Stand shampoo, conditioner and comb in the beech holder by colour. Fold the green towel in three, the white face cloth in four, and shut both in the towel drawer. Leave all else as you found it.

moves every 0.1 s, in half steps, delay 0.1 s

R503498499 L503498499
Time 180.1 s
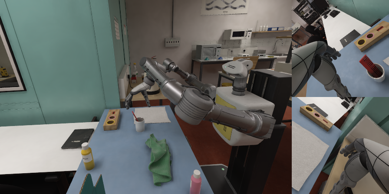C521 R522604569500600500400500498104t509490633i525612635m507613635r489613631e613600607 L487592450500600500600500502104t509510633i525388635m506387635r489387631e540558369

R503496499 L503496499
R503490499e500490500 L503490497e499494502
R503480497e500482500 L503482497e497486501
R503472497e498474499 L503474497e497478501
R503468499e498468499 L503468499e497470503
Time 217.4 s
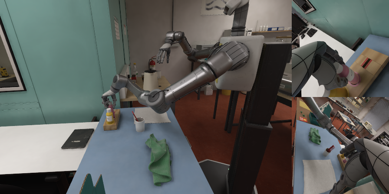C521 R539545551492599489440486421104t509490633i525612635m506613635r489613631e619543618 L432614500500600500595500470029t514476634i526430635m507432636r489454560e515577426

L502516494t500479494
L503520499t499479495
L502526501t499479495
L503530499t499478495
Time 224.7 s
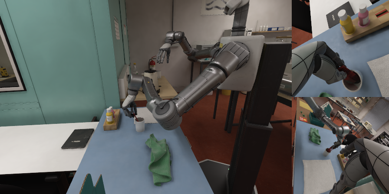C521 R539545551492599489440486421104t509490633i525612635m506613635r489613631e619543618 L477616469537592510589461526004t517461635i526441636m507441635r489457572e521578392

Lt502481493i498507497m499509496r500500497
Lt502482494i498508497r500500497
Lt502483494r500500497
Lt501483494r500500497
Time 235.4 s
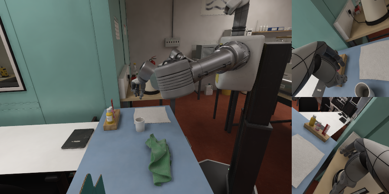C521 R533581572486599498402486488104t509490633i525612635m506613635r489613631e638568613 L487585474492599512554514417024t515469634i525430635m506429635r489456571e521531360

B473509535
B463512547
R508494490 B455513558
B450514565
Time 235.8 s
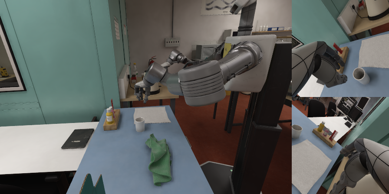C521 R531581558486599497403486481104t509490633i525612635m506613635r489613631e633568604 L493586457491599511560514421024t515469634i525430635m506429635r489456571e541530340

B446515570
B446516571
B448515568
B452514562
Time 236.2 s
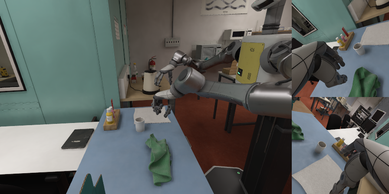C521 R535581513487599494410486459104t509490633i525612635m506613635r489613631e622568585 L521585406489599509576515437024t515469634i525430635m506429635r489456571e588530308

B458512554
B468510543
B478507529
B489504514
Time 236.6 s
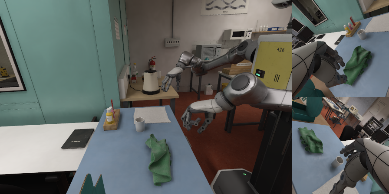C521 R543580482488599492418486445104t509490633i525612635m506613635r489613631e617568568 L547585375487599507586515451024t515469634i525430635m506429635r489456571e629531289

hold
hold
hold
hold
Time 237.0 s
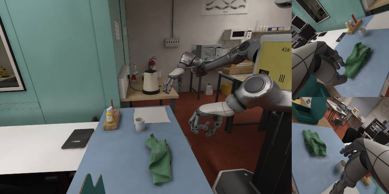C521 R544581478488599492419486443104t509490633i525612635m506613635r489613631e617568565 L551586371487599507587515453024t515469634i525430635m506429635r489456571e635531287

hold
hold
hold
hold
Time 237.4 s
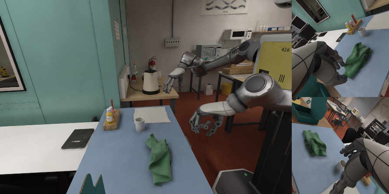C521 R545581478488599492419486443104t509490633i525612635m506613635r489613631e617568565 L551585371487599507587515453024t515469634i525430635m506429635r489456571e636531287

hold
hold
Lt500502500i501496501m500499500
Lt498512502i501485503m501491502r500502508
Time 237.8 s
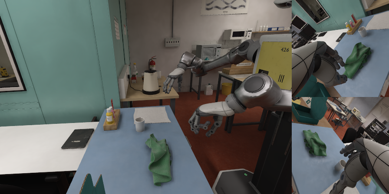C521 R544581479488599492419486443104t509490633i525612635m506613635r489613631e617568565 L551585371487599507587514453024t515469634i525430635m506429635r489456571e636531287

Lt496526501i500470502m501477502r499495534
Lt495531499i499469499m500471501r499470555
Lt496528497i499474496m499470498r499440549
Lt497518497m499479498r501443525
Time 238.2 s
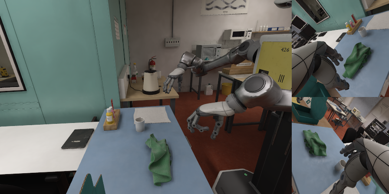C521 R544581479488599492419486443104t509490633i525612635m506613635r489613631e617568565 L551585371487599507587514453072t511492636i526401638m507408638r488452607e636531287

Lr501465505
Lr501484498
Rt500501500i500499500m500499500r500499500 Lr500490499
R520522490499508502500t501504501i500496501m500496500r500496500
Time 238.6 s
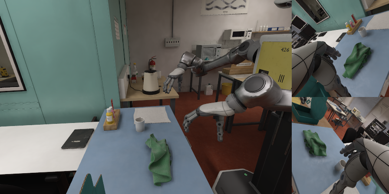C521 R544581479488599492419486443104t509490633i525612635m506613635r489613631e617568565 L551585371487599507587515453104t509510633i525388635m506387636r489394632e636531287

R544552478498518506500t501507500i500493500m500492500r500493500
R558570470497522508500t501509500i500491500m500490500r500490500
R561572467498522510500t502510500i500490500m500489500r500489500
R560572464498524510500t502510500i500490500m500490500r500489500
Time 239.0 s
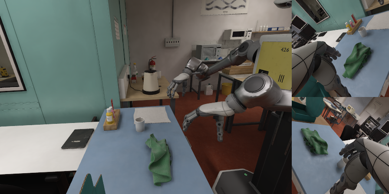C521 R551591475484598492414482452091t510498634i525604636m506605635r489606631e623580561 L551585371487599507587514453104t509511633i525387635m506387636r489387631e636531287

R560572464497524508500t502510500i500490500m500489500r500490500
R561574467497524508500t502511500i500490500m500489500r500490500
R559574466497524508500t502511500i500489500m500489500r500489500
R561574467499524508500t502511500i500489500m500489500r500489500
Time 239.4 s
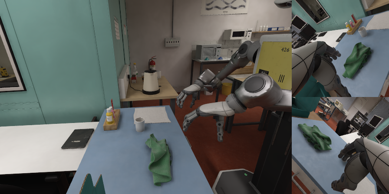C521 R564606467476597493408475469065t512510634i525591636m506591635r489592631e639600549 L551585371487599507587514453104t509511633i525387635m506387636r489387631e635531287

R559574466499524508500t502510500i500489500m500489500r500489500
R556574467497522509500t501509501i500489500m500489500r500489500e590542445
R554574468497522509500t501508501i500495500m500495500r500495500e587530453
R539576476497518514500t500502500i500495500m500495500r500495500e577518464
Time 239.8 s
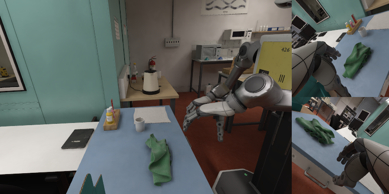C521 R576623459469595496406469487038t514523634i525577636m506577635r489578631e660612535 L551585371487599507587515453104t509511633i525387635m506387636r489387631e635531287

R521576484498512518500t501503500m500498500e561508479
R501576492497508525500t500503499i500497499r500498500e539502493
R484576496497502531500t500500499i500499500e516498502
R485556501498498523500t500501500i500501500
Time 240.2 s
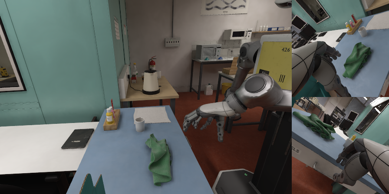C521 R580639455456590499410456498029t515528634i525572635m506573635r489573631e673615529 L551585371487599507587515453104t509511633i525387635m506387636r489387631e635531287

Ri500501500
R499502504
R501498503
hold
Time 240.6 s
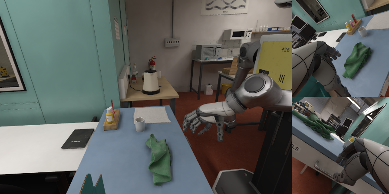C521 R578646455447585498415447497028t515528634i525573635m506573635r489573631e674614530 L551585371487599507587515453104t509511633i525387635m506387636r489387631e635531287

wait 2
R499500504
hold
R499498502
hold
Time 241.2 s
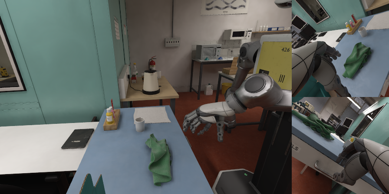C521 R577647455447585498415447497028t515528634i525573635m506573635r489573631e674614530 L551585371487599507587515453104t509511633i525387635m506387636r489387631e635531287

hold
R488524498
R472550496
R465558496
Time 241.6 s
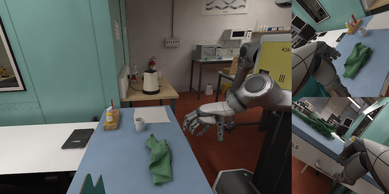C521 R576649455447585498415447497028t515529634i525573635m506573635r489573631e673615529 L551585371487599507587515453104t509511633i525387635m506387636r489387631e635531287

R467554499e467506486
R470550500e466504488
R475544499e471504487
R487526502e482502491
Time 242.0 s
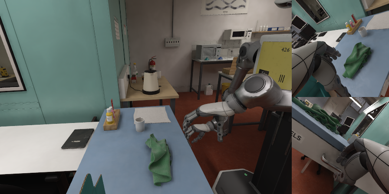C521 R568661454447585498415447497028t515529634i525573635m506573635r489573631e666616526 L551585371487599507587515453104t509511633i525387635m506387636r489387631e635531287

R497506503500500500500
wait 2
R502498501t500502500i500499500m500498500r500498500
Rt501505500i500496500m500495500r500495500
Rm500495500r500495500
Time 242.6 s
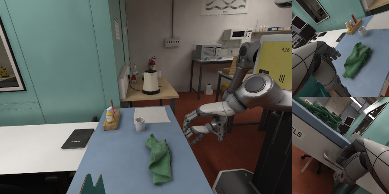C521 R566665454447585499415447497028t515529634i525573635m506573635r489573631e664616525 L551585371487599507587515453104t509511633i525387635m506387636r489387631e635531287

Rt501504500i500496500m500495500r500495500
Rt501504500i500496500m500495500r500495500
Rt501504500i500496500m500495500r500495500
Rt501504500i500496500m500495500r500497500
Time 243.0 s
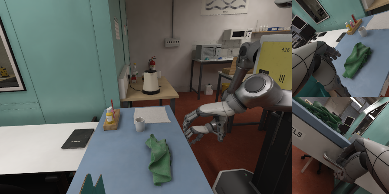C521 R566665454447585499415447497016t516534634i525568635m506566635r489567631e664616525 L551585371487599507587515453104t509511633i525387635m506387636r489387631e635531287

Rt501504500i500496500m500500499r500500499
Rt501504500i500496500m500500499
Rt501504500i500497500
Rt501504500i500501500
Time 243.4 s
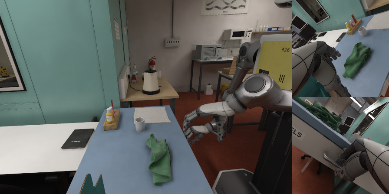C521 R566665454447585499415447497009t517539634i525564635m506565636r489566631e664616525 L551585371487599507587515453104t509511633i525387635m506387636r489387631e635531287

Rt501504500i500501500r500501500
Rt500502500
Rt501510496i499491497m500496498r500499500
Rt502522490i498484494m500492497r500497499
Rt503530484i497479491m499489495r500496499
Rt503529485r500496499
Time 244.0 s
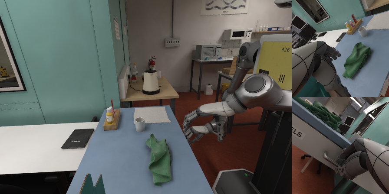C521 R566665454447585499415447497004t517544634i525563635m507565635r489567631e664616525 L551585371487599507587515453104t509511633i525387635m506387636r489387631e635531287

Rt503528486i496482492
Rt503528486r500496499
Rt503528486
Rt503528486
R508496501t503528486
R533496501t503528486
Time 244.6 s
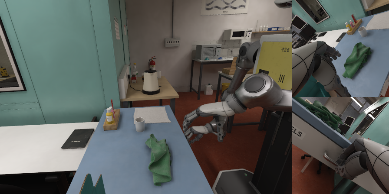C521 R566665454447585499415447497001t518545633i525562635m506563635r489565631e664616525 L551585371487599507587515453104t509511633i525387635m506387636r489387631e635531287

R563496503t502528486
R577494504t502528486
R582494504499502496500t502528486e550492514
R584496503499502491500t502528486
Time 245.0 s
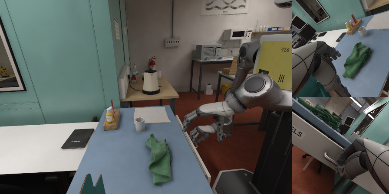C521 R579665454448585499415448497001t518545633i525562635m506563635r489565631e672616527 L551585371487599507587515453104t509511633i525387635m506387636r489387631e635531287

R589496502500500487500t502528486
R593494502499500485500t502528486
R595494502500500483500t502528486r500495498e562486512
R595496502500500483500t502528486i497482493e558484510
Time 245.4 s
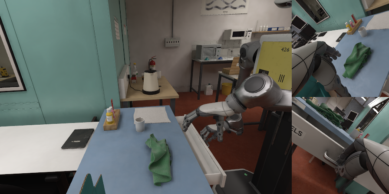C521 R598665455457590499410457498001t518545633i525561635m506563634r489565631e685613530 L551585371487599507587514453104t509511633i525387635m506387636r489387631e635531287

R594496500500500481500t502528486e559482508
R596496500500500481500t501528486r500496499e559480507
R594496500500500481500t501528486e557478506
R596498499499500478500t501527487m500491496e556476503
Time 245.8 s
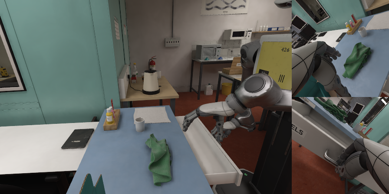C521 R618665456468595500405468497002t518546633i525563636m506564636r488567631e698609532 L551585371487599507587514453104t509511633i525387635m506387636r489387631e635531287

R590498498499500478500t501526487i497479491r500493498e552476504
R558500498500500483500t500525488i497477490m501489494r500492497
R523502496t500524488i497476489r501491496
Rt500523488m500487493r501490496
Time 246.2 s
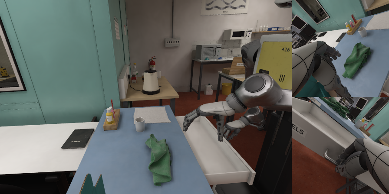C521 R632664457474596500404474498003t518547633i525566637m506567637r488569632e708604534 L551585371487599507587515453104t509511633i525387635m506387636r489387631e635531287

Rt499523488r500490496
Rt499517492i496481493m500491495r500493498 L501498503t501496501i500504501m500502500r500501500
R506502494t500506497i498494498m500497498r500498499 L496500516494502500500t501492501i500508501m500505500r500505500
R508502495t500499500i500501500m501500500r500501500 L489502530487504502500t502490501i500510501m500508500r500508500
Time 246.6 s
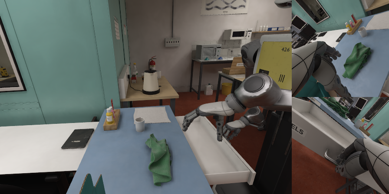C521 R632664457473596500404473498003t518547633i526566637m506567637r489569632e708604533 L551585372487599506587514453103t509508633i525390635m506388636r489388631e635531287

R508500495m501500500 L483502536483504500500t502490500i500510500m500510500r500510500
R508490495i501499499m500499499r500499500 L483500536483504500500t502490500i500510500m500511500r500511500
R506460496t500498500i500499499m500499499r501499499 L487500536485506501500t502490500i500510500m500511500r500511500
R503428499499498496500t499496500i499500499m500501498r501501499 L487500536485506501500t502490500i500510500m500511500r500511500
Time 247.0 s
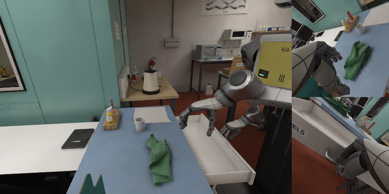C521 R633663456477597500403477498008t518546633i527570637m507571638r488572632e709604533 L547586379487599494585508448077t511495634i525404636m506401636r489401631e624534293

R490420505499498496500t498490501i499504500m500504499r500506499e502496505 L487502536483504500500t502489500i500510500m500511500r500511500
R471432509501496496500t498489501i499503499m500503498e481506506 L486502540483504500500t502490500i500510500m500511500r500511500
R439454516501494496500t498490501i499500499m500500499r500502500e455518507 L483502541483504500500t502490500i500510500m500511500r500511500
R413470524500492494500m500498499r500499500e428526512 L482502538484504503500t501491500i500506499m500511499r500510500
